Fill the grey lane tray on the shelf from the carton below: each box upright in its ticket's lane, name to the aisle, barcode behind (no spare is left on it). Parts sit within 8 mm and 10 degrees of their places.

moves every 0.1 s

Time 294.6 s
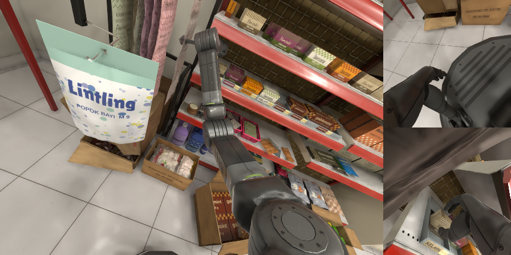C544 R547559420547578542519445581046t515517624i524577625m507578625r490541564l478540557e551583326 L484690192534593484544469415096t515512623i521394624m504394625r487393622l472396602e503603114 E452529

R497497487506500498500l501499502
R494498477505500499500r500500502
R493497470503500499500
R493497472
R495498480
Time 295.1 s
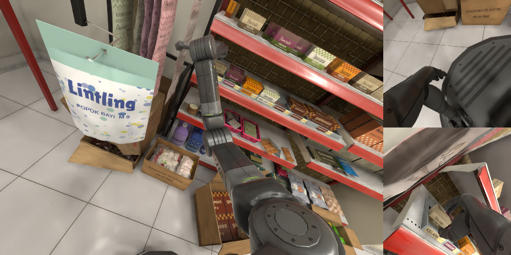C544 R545558410548573548518438577046t515516624i524577625m507577625r490541566l479539559e554590322 L484690193534593484544469415096t515512623i521394624m504394625r487393622l472396602e503603114 E452529

hold
R499499496
hold
hold
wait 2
R499499493500499501500
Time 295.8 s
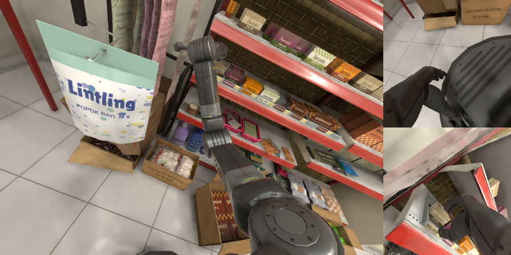C544 R544558407548574547518439577046t515516624i524577625m507577625r490541566l479539559e554591322 L484690193534593484544469415096t515512623i521394624m504394625r487393622l472396602e503603114 E452529

R497501486498497502500
R495507476495493503500
R494515468492490503500
R494528460489486505500e515524483
R495538456487483507500
